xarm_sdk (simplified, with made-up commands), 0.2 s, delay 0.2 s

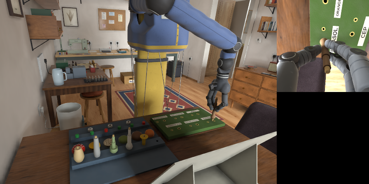R 672 30 869, -1 1 -100, -100 -1 1, 5, tips 0 -13 177, 15 13 178, -15 14 178. Base. Camera 1310 -721 1293, -86 35 -36, 37 93 3
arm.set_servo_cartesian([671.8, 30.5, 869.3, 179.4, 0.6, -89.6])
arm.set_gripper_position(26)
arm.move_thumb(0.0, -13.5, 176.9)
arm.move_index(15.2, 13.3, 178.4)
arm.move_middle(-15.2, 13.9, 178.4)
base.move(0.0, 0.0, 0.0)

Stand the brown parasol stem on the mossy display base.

arm.set_servo_cartesian([675.2, 38.0, 872.0, 179.5, 0.6, -89.6])
arm.set_gripper_position(0)
arm.move_thumb(0.0, -9.6, 174.4)
arm.move_index(15.2, 9.4, 177.1)
arm.move_middle(-15.2, 10.1, 177.1)
base.move(0.0, -0.2, 0.0)
